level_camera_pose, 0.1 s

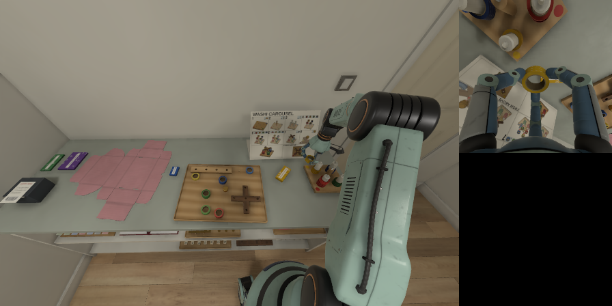R 431 619 525, 0 100 0, -95 0 -31, 40, tips 0 -27 146, 24 14 146, -25 14 146. Base. Head -8 48. Camera 766, 0 74 67, 100 0 0
R608655381500600500405500469040t500500500i500500500m500500500 B500500500 E500500

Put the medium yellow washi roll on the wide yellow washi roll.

R619654382500600500404500471025t500512495i487490494m515492494
